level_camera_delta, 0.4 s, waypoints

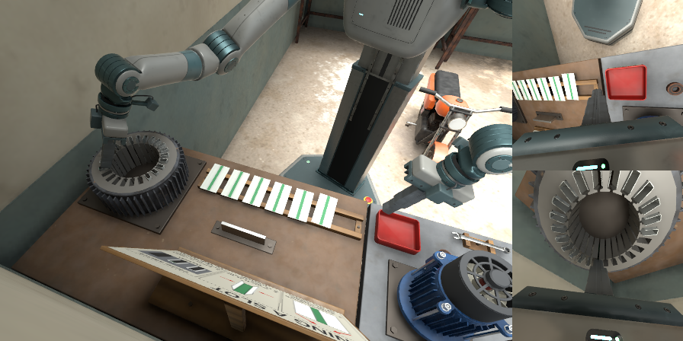R -394 540 462, -41 89 -20, 42 0 -91, 0. L 353 564 345, -30 95 11, 89 32 -33, 0. Base. Camera 670, 2 77 63, 100 -2 0

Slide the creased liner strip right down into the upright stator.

R510473500501485508500 L499500500500500500504 B500500500
